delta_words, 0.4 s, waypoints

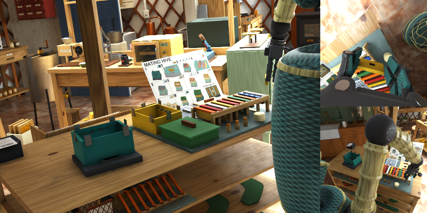R 459 459 1883, -17 98 9, -25 5 -97, 69. Base. Camera 654, -3 28 96, 99 10 0

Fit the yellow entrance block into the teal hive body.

R left 53 up 4 tipaway 3 cw 26 close 7 B500500500
